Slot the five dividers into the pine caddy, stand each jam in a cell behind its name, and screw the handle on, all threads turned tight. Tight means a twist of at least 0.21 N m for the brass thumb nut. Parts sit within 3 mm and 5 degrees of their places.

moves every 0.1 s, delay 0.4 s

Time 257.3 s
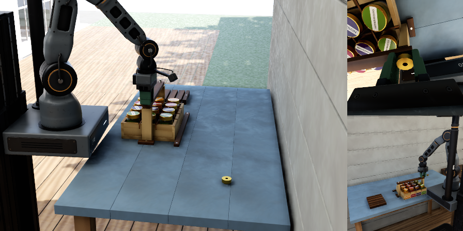C520 R478641652500600500462500407028e421533632

R501500501500558500500
R501500501500558500500
R501500501500558500500
R501500501499558500500
R501500501499558500500
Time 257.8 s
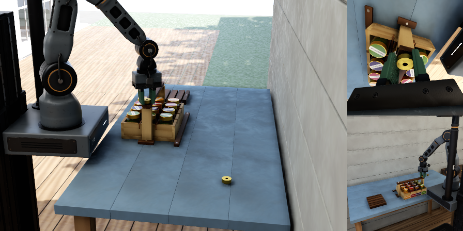C520 R478641652500600500401500486028e421533632

R501500501500554500510
R501500501500536500509
R501500501500512500500
R501500501500481500500
R500500500501456500500
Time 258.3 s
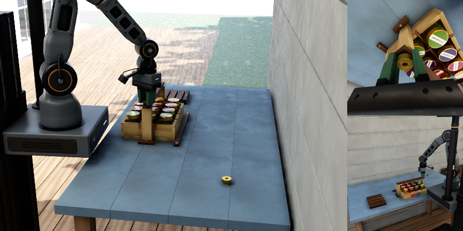C520 R478641652500600500436500577028e421533632

R500500499501444500500
R500500499500442500500
R500500500500442500500
R500500500500442500500
R500500500500442500500
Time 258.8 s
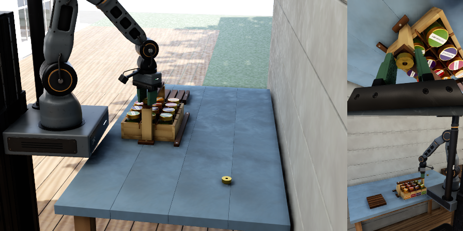C520 R479641652500600500412500548037e421533632

R500500500500442500500
R500499500501443500500
R500499500501442500500
R500500500500442500500
R500500500500442500500
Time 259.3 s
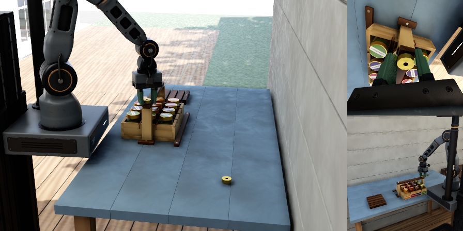C520 R479641652500600499415500448037e421533632

R500500500500442500500
R500500500500442500500
R500500500500442500500
R500500500500442500500
R500500500500442500500
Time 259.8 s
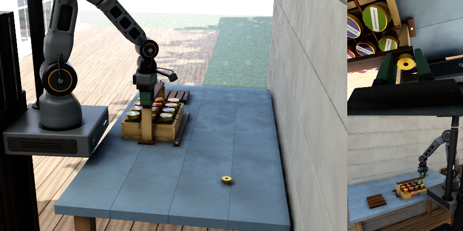C520 R479641652500600500502500400037e421533632

R500500500500442500500
R500500500500442500500
R500499500500442500500
R500499500500442500500
R500500500501443500500
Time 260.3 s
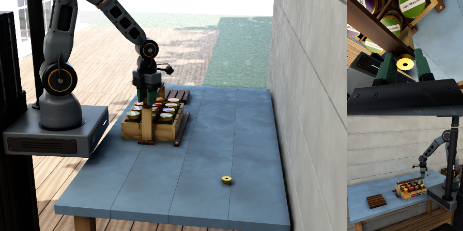C520 R479641652500600500587500452037e421533632

R500500499501442500500
R500500499500442500500
R500500500500442500500
R500500500500442500500
R500500500500442500500
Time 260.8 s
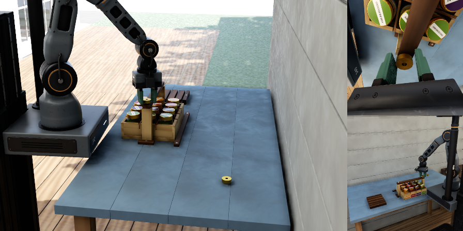C520 R479641652500600500586500551037e421533632

R500500500500446500500
R500500500500465500500
hold
hold
R500500500500500500479
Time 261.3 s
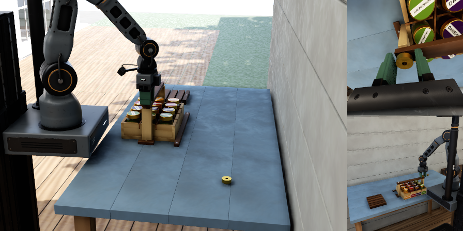C520 R479641652500600500501500600037e421533632

hold
hold
hold
hold
hold
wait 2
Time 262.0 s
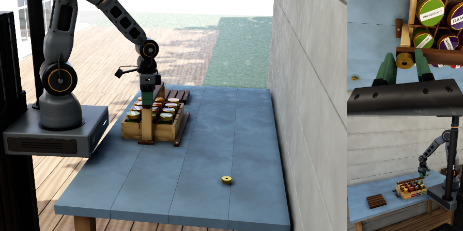C520 R479641652500600499488501599031e421533632

R500500500501522500500
R500500500500544500500
R500500500500554500500
R500500501500555500500
R500500501500555500500
R500500501500555500500
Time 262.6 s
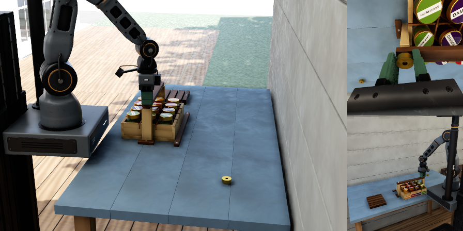C520 R479641652500600500518500598029e421533632

R500500501500554500500
R500500501500554500500
R500500501500554500500
R500500501500555500500
R501500501500555500500
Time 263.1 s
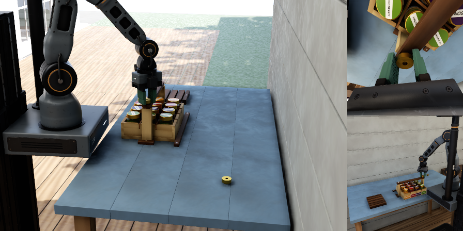C520 R479641652500600500592500539029e421533631

R501500501500555500500
R501500501500555500500
R501500501500555500500
R500500501500555500500
R500500500500551500500
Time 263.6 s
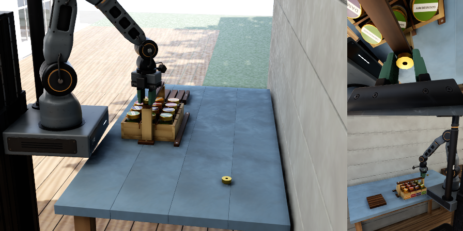C520 R478641652500600500584500445029e421533631

R500500500500533501500
R500500500500514500500
R500500500500503500500
hold
hold
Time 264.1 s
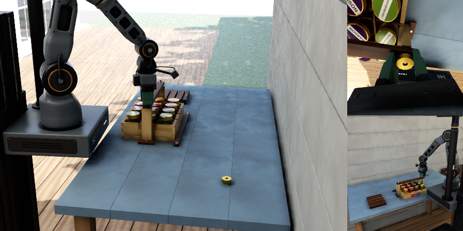C520 R479641652500600500513500401030e421533632

R499500500500500500515
hold
hold
hold
hold
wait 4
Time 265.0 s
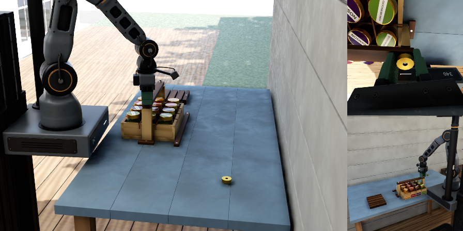C520 R478641652500600500510500401041e421533632

hold
R501489500500499500500
R503480497500497500500
R512478485500491500500
R523485472500485500500
R531495464500482500500
R533503461500481500500
